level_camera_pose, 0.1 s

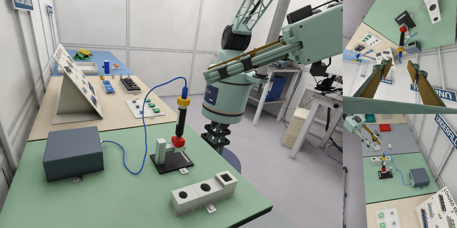R 123 89 458, -82 51 28, -33 -1 -95, 60. Camera 394, 4 42 90, 99 -10 0
R531522365418551528467499405060

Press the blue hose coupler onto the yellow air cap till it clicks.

R533520364418550529467499406060
